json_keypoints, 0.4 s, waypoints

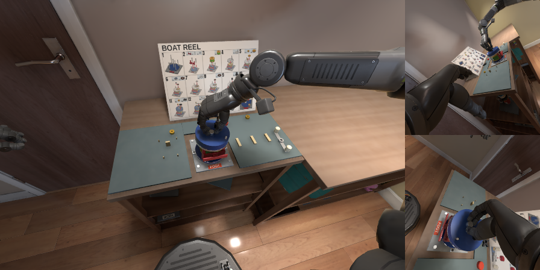R 448 -128 128, 2 -1 -100, 26 97 -1, 9, tips 15 35 125, 24 60 125, 6 58 125, -10 42 56, -22 42 51. L 389 345 186, 21 -45 -87, -37 78 -50, 96, tips 15 12 123, 21 -106 124, 4 -106 125, -13 -107 122, -28 -104 102. Base. Head -13 40. Camera 155 -18 462, 63 -17 -75, -22 -97 4
{"right": {"points": [446.0, -126.4, 248.0, 444.4, -142.2, 128.2, 452.0, -114.0, 127.9], "thumb": [15.2, 34.6, 124.9], "index": [23.6, 59.8, 125.0], "middle": [5.7, 57.8, 125.4], "ring": [-10.1, 42.4, 56.2], "little": [-21.7, 41.6, 51.0]}, "left": {"points": [363.0, 399.6, 289.6, 367.3, 390.6, 156.7, 409.8, 299.7, 214.9], "thumb": [15.1, 12.0, 123.1], "index": [21.1, -105.7, 124.2], "middle": [4.0, -106.2, 125.3], "ring": [-12.5, -106.9, 121.6], "little": [-28.1, -104.4, 102.2]}, "base": [0.0, 0.0, 0.000], "head": [-0.227, 0.697]}

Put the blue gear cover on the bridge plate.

{"right": {"points": [445.9, -126.5, 247.2, 443.6, -143.8, 127.4, 452.6, -112.5, 127.1], "thumb": [15.1, 32.5, 125.0], "index": [23.7, 61.2, 125.2], "middle": [5.8, 60.0, 125.6], "ring": [-9.6, 41.2, 57.0], "little": [-21.1, 40.8, 51.8]}, "left": {"points": [362.9, 398.6, 290.3, 366.5, 390.1, 157.4, 409.8, 299.2, 215.0]}, "base": [-0.4, 0.0, 0.000], "head": [-0.230, 0.697]}
